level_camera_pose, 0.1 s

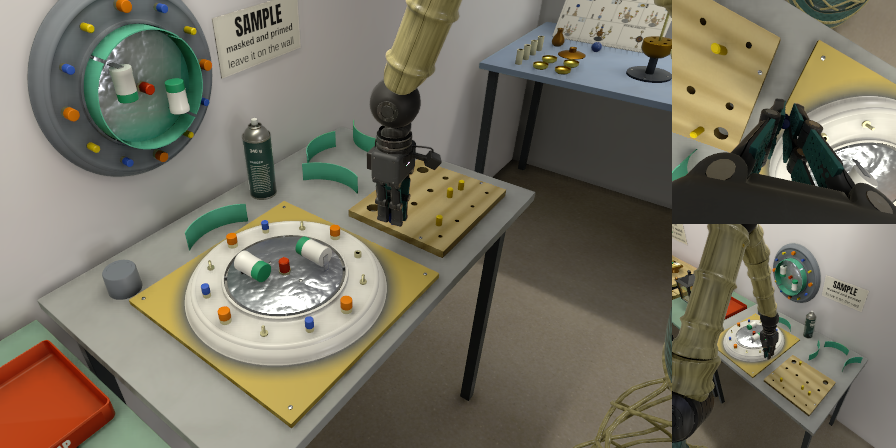R 94 607 860, 2 100 0, -51 1 -86, 9. Base. Camera 691, -2 59 81, 100 3 0
R523652465502600500449501414009 B500500500

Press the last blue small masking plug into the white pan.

R513653457501600499449500414000
